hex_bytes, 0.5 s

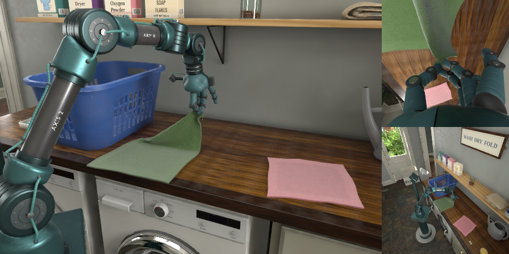R 34 334 1089, 13 97 18, 41 -22 88, 0, tips 0 -17 142, 35 78 145, 12 0 145, -12 -8 143, -35 78 145. Camera 1418, 0 35 94, 100 0 0

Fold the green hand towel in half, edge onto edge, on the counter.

7DB4016737ED7F3801FFF800800800800800800800800800800800800800800800
